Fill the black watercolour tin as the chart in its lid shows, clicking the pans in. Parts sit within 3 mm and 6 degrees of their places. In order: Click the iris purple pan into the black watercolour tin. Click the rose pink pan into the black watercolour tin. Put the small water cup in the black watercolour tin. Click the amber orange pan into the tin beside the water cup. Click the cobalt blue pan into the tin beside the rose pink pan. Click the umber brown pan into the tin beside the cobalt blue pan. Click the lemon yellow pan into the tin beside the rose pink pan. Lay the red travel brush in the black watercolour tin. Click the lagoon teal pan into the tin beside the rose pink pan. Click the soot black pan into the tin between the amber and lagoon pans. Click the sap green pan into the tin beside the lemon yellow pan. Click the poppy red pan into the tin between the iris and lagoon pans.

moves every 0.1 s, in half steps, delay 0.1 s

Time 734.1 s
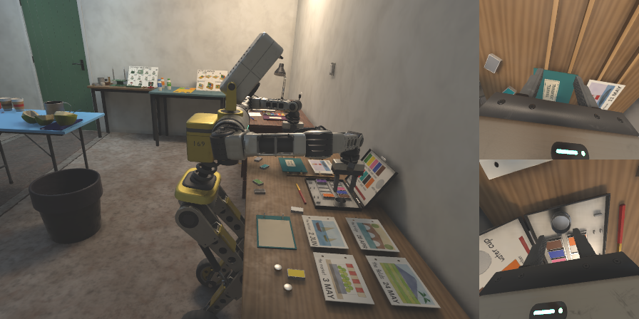C522 R609631501501600500400501504053e561564448 L576625623500600500600500496060e512575658

R439502408
R440500407
R442500408
R442502408499502502500
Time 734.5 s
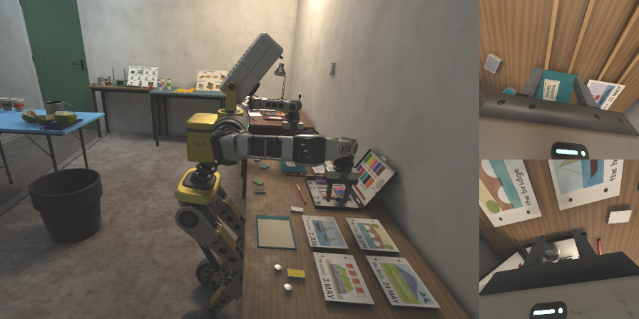C522 R594631478500600500400500505053e545562423 L576625623500600500600500496060e512575658

R442502408
R442500408
R442500408500502500500e409510442
R442500408
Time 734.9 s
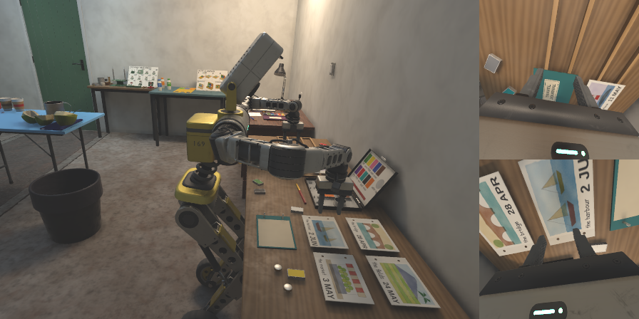C522 R583631460500600500400500506053e531564411 L576625623500600500600500496060e512575658

R441500409
R442500408499502502500
R444500409
R444500409
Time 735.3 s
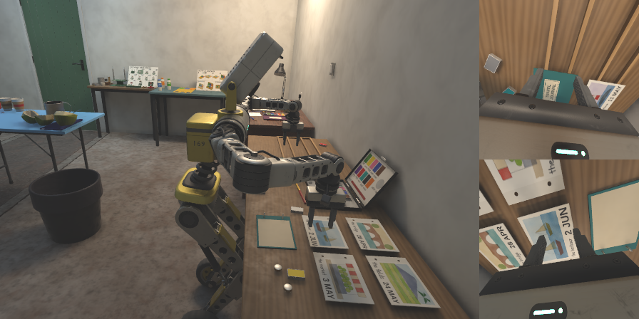C522 R568631437500600501400500507053e504570400 L576625623500600500600500496060e512575658

R442500408
R442500408499502502500
R443504410
R445512414e430536511
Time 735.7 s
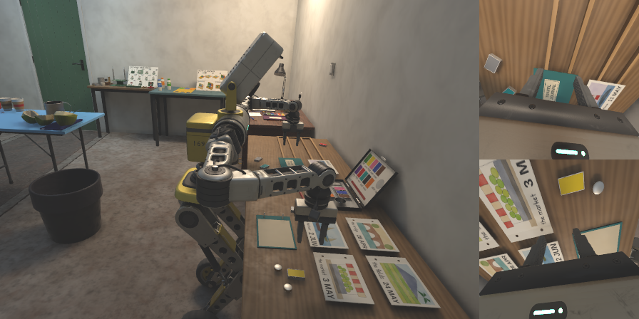C522 R556631417500600501400500508053e483578399 L576625623500600500600500496060e512575658

R454520431
R473528455
R486530476
R494522490
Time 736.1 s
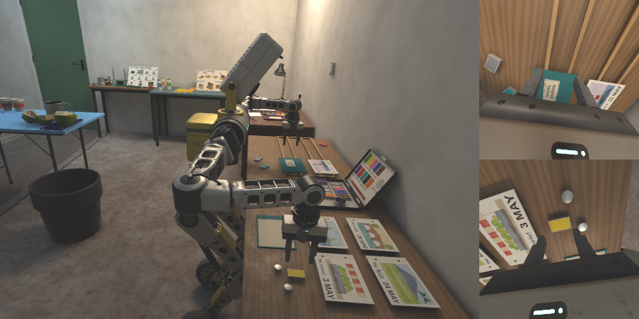C522 R547636404500600501400500508053e475582401 L576625623500600500600500496060e512575658

R499512497
R502508501
hold
hold
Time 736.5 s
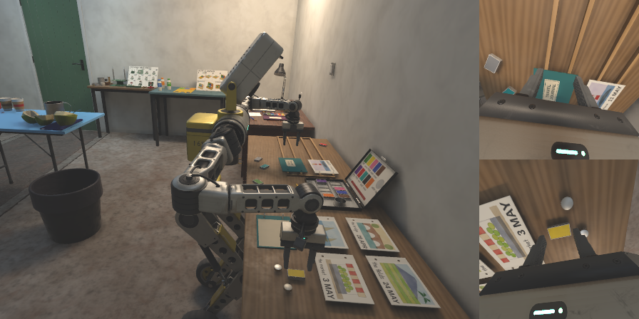C522 R547639403500600500400500508053e475582401 L576625623500600500600500496060e512575658

R500500500
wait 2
R499512502
R499524502
R499526502
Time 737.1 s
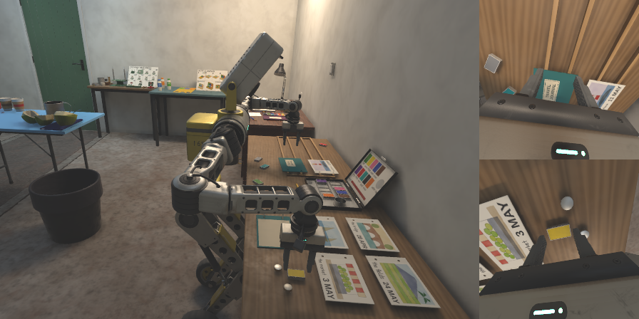C522 R547641404500600500400500508053e475582401 L576625623500600500600500496060e512575658

R500522500
R500514500
R500508500
hold
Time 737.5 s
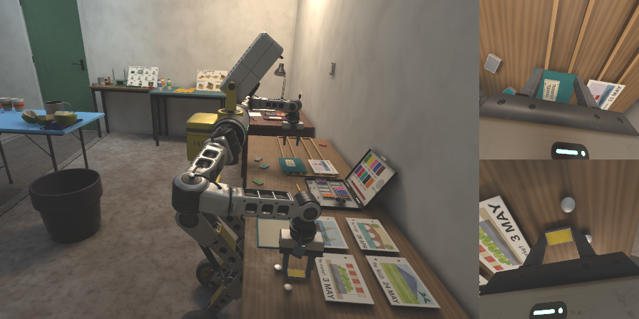C522 R547645404500600500400500508053e475582401 L576625623500600500600500496060e512575658

hold
R500500500500500500477
hold
hold
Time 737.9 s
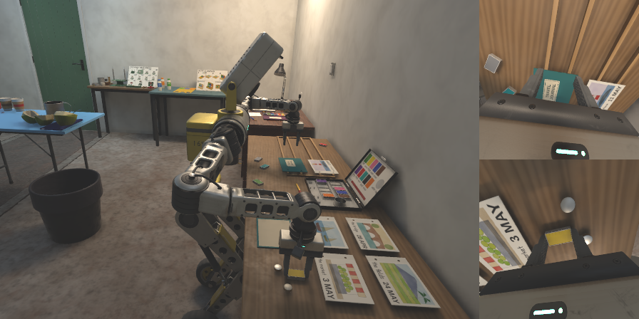C522 R547645404500600500400500508046e475582401 L576625623500600500600500496060e512575658

hold
R500496500500500500490
R501474503500500500490
R503450506500500500490
R515434527
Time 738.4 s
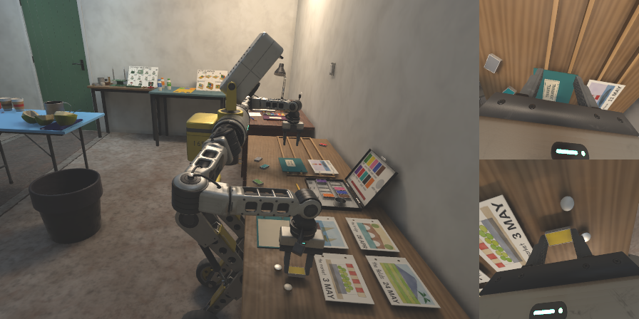C522 R547639404500600500400500508046e475582401 L576625623500600500600500496060e512575658

R528432552
R539454577500498500500
R548480591
R551496597
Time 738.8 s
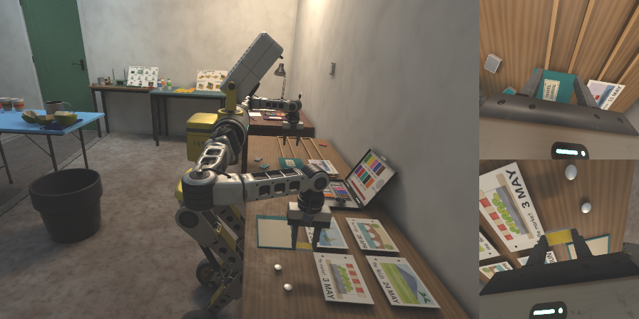C522 R555629420500600500400500507046e486577399 L576625623500600500600500496060e512575658

R553500598
R553500598e595458510
R551500597500498500500e599454516
R552498596e601464525
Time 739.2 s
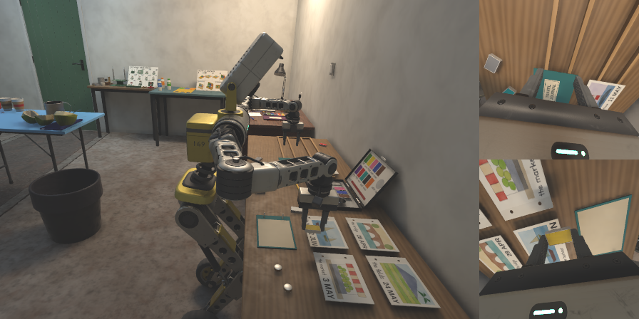C522 R566629441500600499400500507046e507568401 L576625623500600500600500496060e512575658

R551500597e600470534
R551500597e599470544
R554500597501498498500e596472554
R553500598
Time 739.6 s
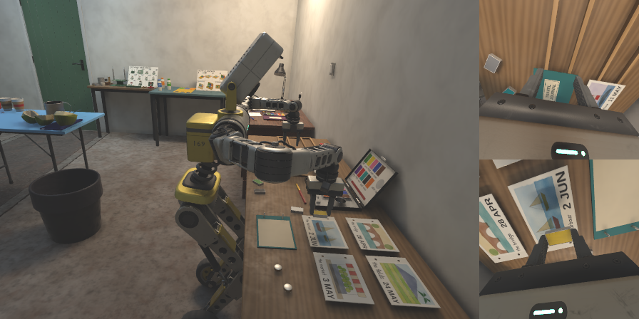C522 R578629463499600499400499506046e530561411 L576625623500600500600500496060e512575658

R551500597
R551500597
R551500597501498498500
R551498597
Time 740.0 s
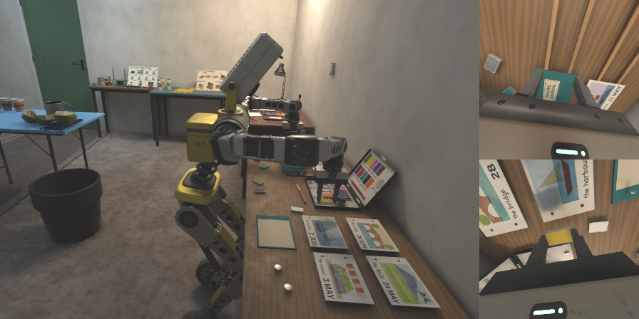C522 R588629482499600499400499506046e544560423 L576625623500600500600500496060e512575658

R552500596e558498585
R552500596e552500591
R551500597e546506597
R551500597500498500500e538512599
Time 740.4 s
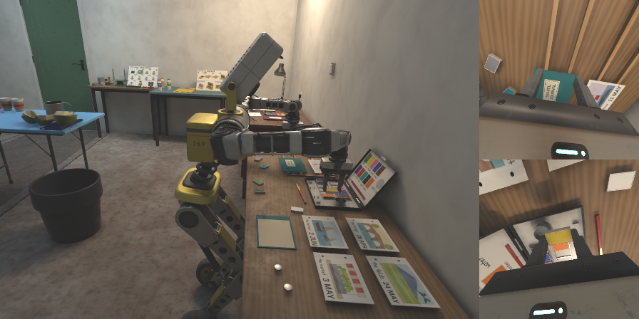C522 R600629506500600499400500505046e560560448 L576625623500600500600500496060e512575658

R551500597e530518602
R552500596501498498500e523518609
R551502593
R548510586
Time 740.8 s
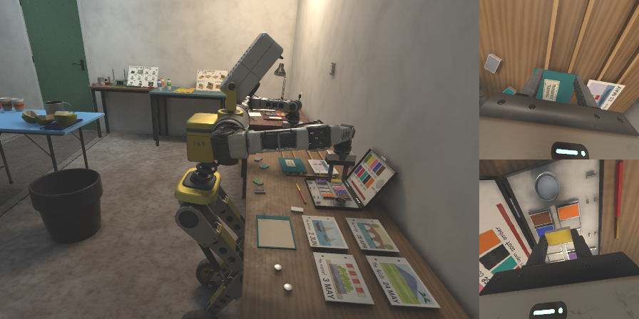C522 R610629525499600500400499504046e565563466 L576625623500600500600500496060e512575658

R544520577
R531532554
R517540530
R510532510
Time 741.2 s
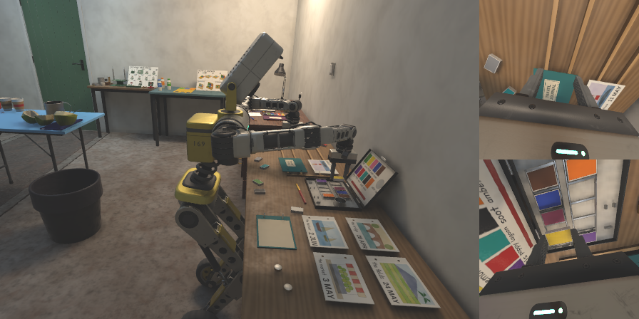C522 R618636540500600500400500504046e564573493 L576625623500600500600500496060e512575658

R505520503
R503512499
R501506498
R501502498
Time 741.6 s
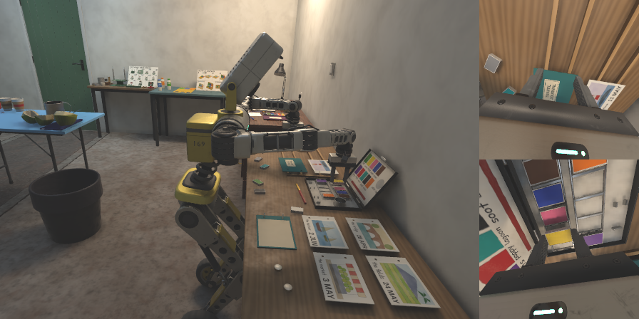C522 R619639540500600500400500504046e564575494 L576625623500600500600500496060e512575658

hold
hold
R500510500
R500520500
R500522500
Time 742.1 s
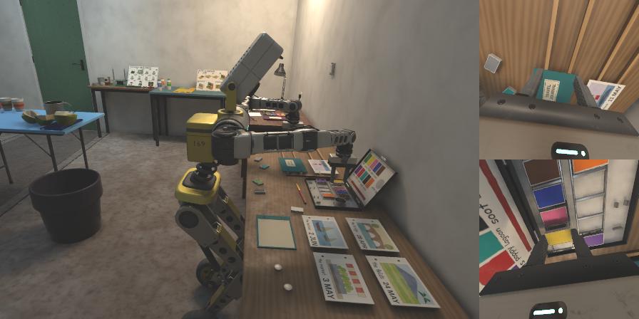C522 R619641540500600500400500504046e563577495 L576625623500600500600500496060e512575658

R501516498
R501516498
R500518500
R500526500
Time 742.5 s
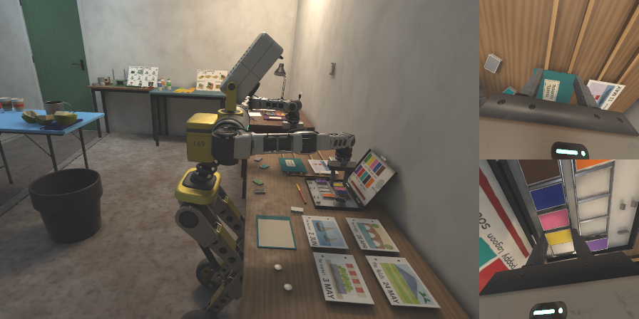C522 R619644540500600500400500504046e563578495 L576625623500600500600500496060e512575658

R500532500
R500534500
hold
R500526500
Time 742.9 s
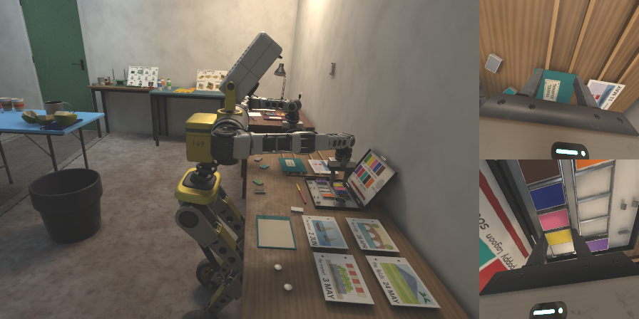C522 R619644540501600500400501504046e563579496 L575625623500600500600500496060e512575658

R500516500
R500506500
R500500500
R500498500
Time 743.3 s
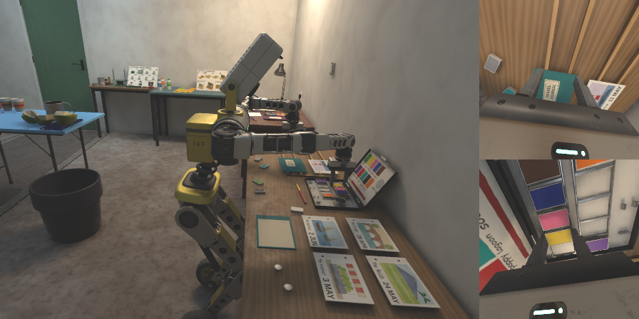C522 R619644540500600500400500504046e563579496 L576626623500600500600500496060e512575658

hold
hold
hold
R500496500
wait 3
R500496500500500500510
R500496500500500500507
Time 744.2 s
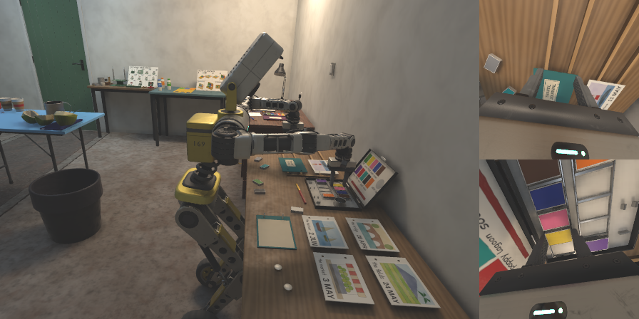C522 R619644540500600500400500504046e563578495 L576625623500600500600500496060e512575658

hold
hold
R498490499
R498468499
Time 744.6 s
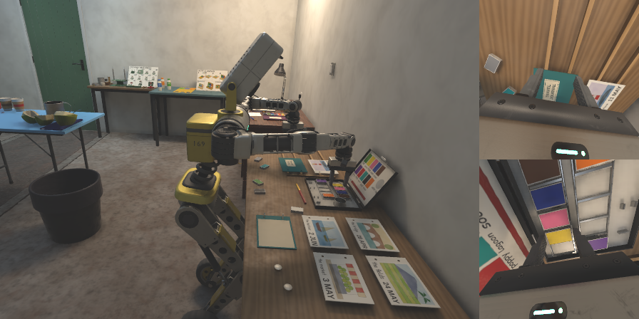C522 R619643540500600500400500504053e563577495 L576625623500600500600500496060e512575658

R496444491500500500507
R488428477
R479430460
R471452445
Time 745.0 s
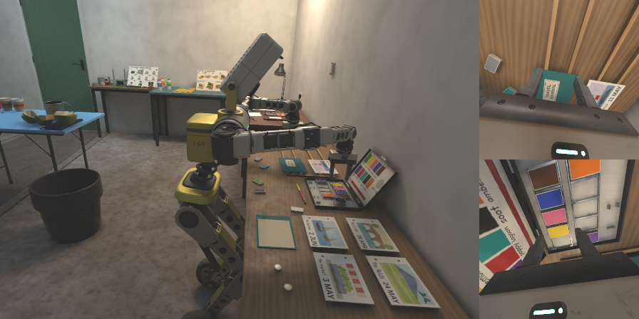C522 R617632538500600500400500504060e565570489 L576625623500600500600500496060e512575658

R469476446
R475492459
R486498476
R494500490
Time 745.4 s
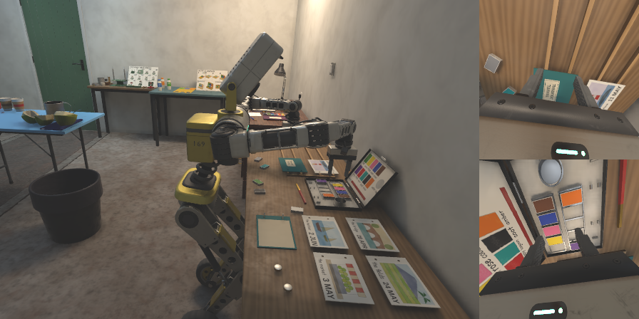C522 R611625527500600500400500504060e566563472 L576625623500600500600500496060e512575658

hold
hold
hold
B499500498
B497500491
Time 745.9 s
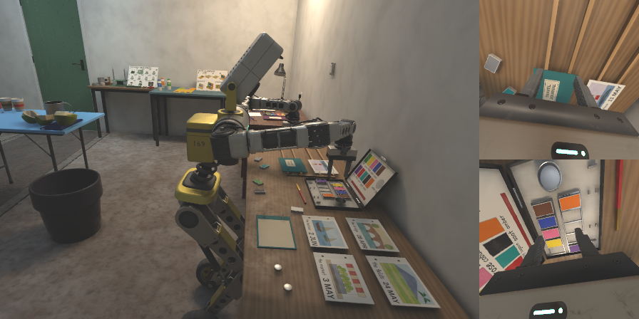C522 R611625526500600500400500504060e565563470 L576625623500600500600500496060e512575658

B494500482
B491500472
L501500498 B487500463
R499500497 B484501454
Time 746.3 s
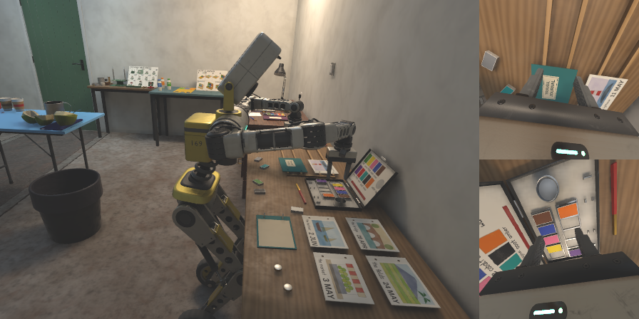C522 R607625518500600500401500510060e556563464 L579625617500600500599500489060e519575655

B482501446
L500500500 B480501440
B479501434
B477502429
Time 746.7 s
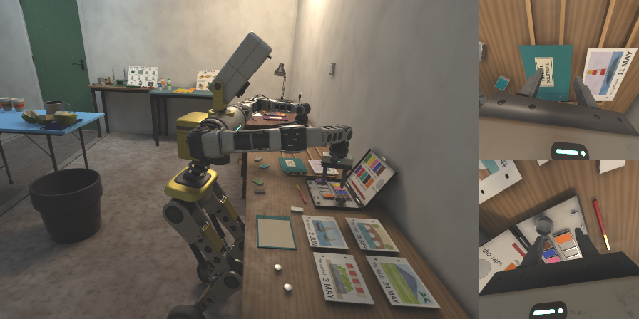C522 R597625501500600500403500525060e541563456 L584626603500600500597500475060e529575651

B475502425
R500500500 L500500500 B474502422
B474502420
L501500498 B474502420
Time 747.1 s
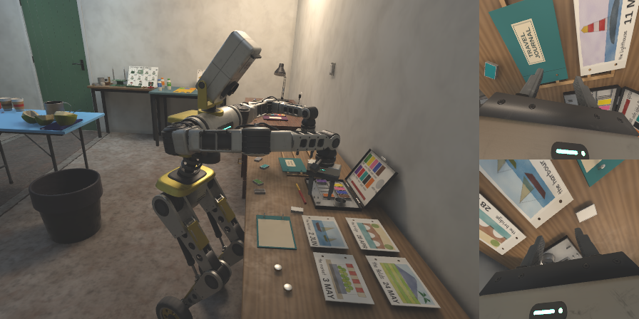C522 R577625478500600500411500546060e512563447 L587625581500600500589500454060e545575639

R500500500 B474502421
B475502424
B476502427
B477501431
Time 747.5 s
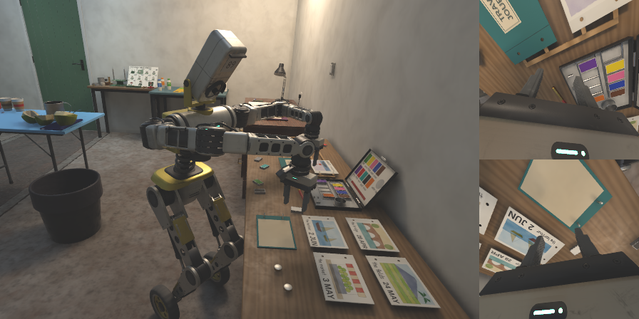C522 R547625458500600500427500568060e473563445 L585625554500600500573500432060e561575620

B479501436
L499500502 B481501443
B484501450
B487501458
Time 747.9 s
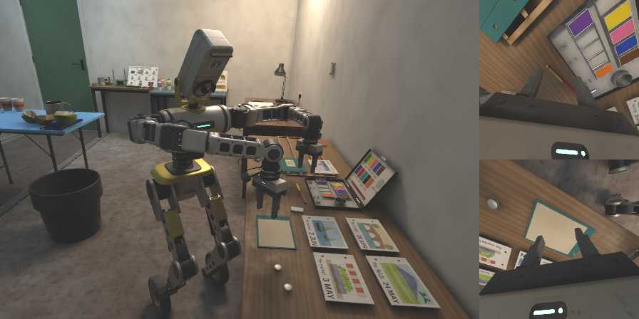C522 R526625449500600500439500580060e454563449 L579625538500600500560500420060e566575609

R502500501 B489500467
L502500501 B492500476
L501500503 B495500485
R502500501 B497500495
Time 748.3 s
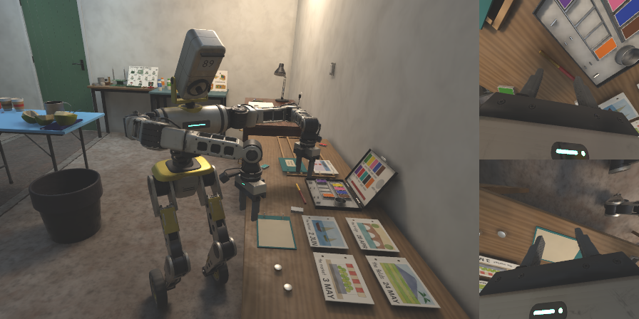C522 R512625446500600500448500586060e441563453 L574625528500600500551500414060e569575600

B492500507
B481500518
B467499529
R501498503 L500498504 B455498538
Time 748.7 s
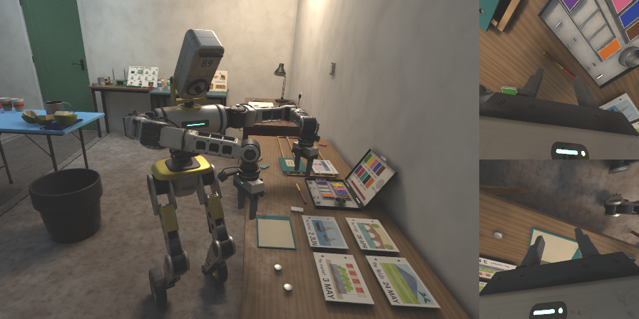C522 R512626453500600500446500584060e441563460 L573626537500600500553500416060e563575612

R501498503 L500498504 B447498546
B441497551
L499500502 B438497554
R500500500 B439497554
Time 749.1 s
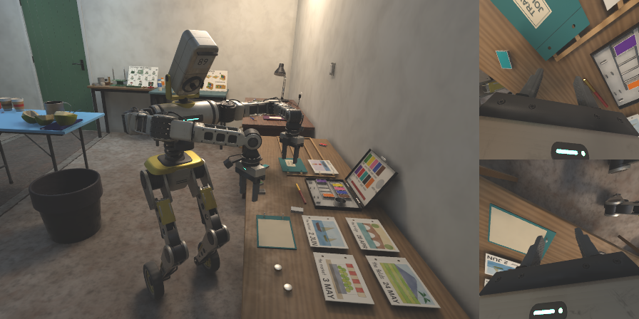C522 R514625484500600500434500576060e442563482 L561626576500600500565500424060e539575651

B442497551
B448498545
B457498537
R499500497 B469499528
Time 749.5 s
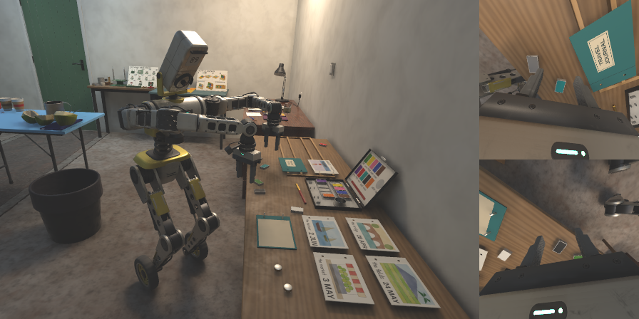C522 R510625516500600500424500565060e440563502 L543625614500600500576500435060e512575683

B481499518
R500502496 L503500495 B494500508
B507500507
L502502497 B519501514
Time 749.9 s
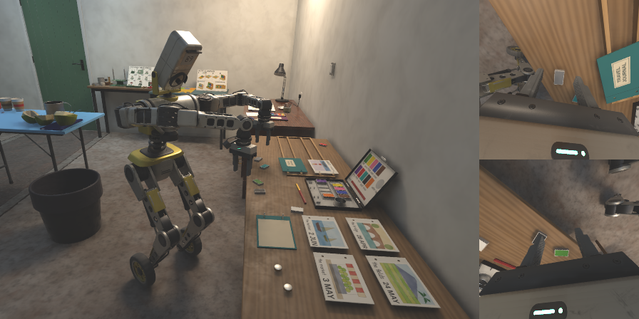C522 R508625525500600500421500561060e439563506 L536625625500600500579500438060e505575690

B530501526
L501502503 B540501536
R502502501 B548502544
B555503550
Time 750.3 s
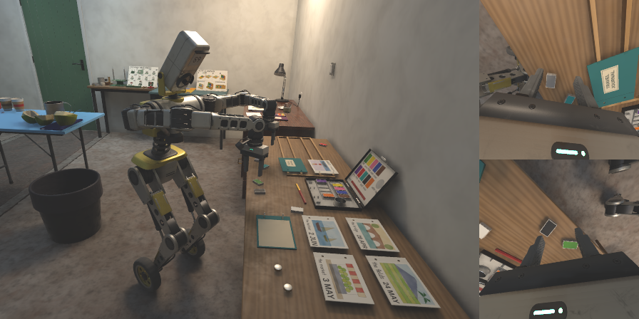C522 R526625525500600500416500554060e463563499 L546625627500600500584500446060e509575689

R503500504 B561503554
B564503557
L500500500 B564503557
R500500500 B562503556
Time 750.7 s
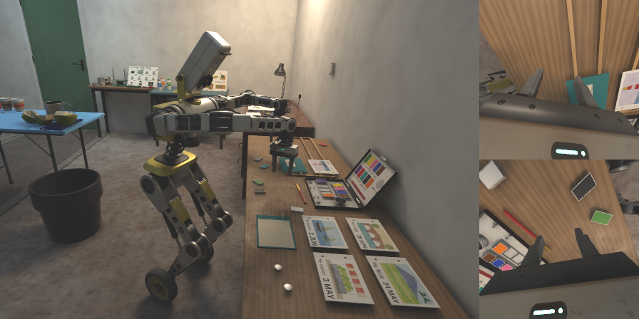C522 R560625531500600500408500539060e503563495 L562625634500600500592500460060e516575689

B558503552
B553503547
B545502540
B535501532
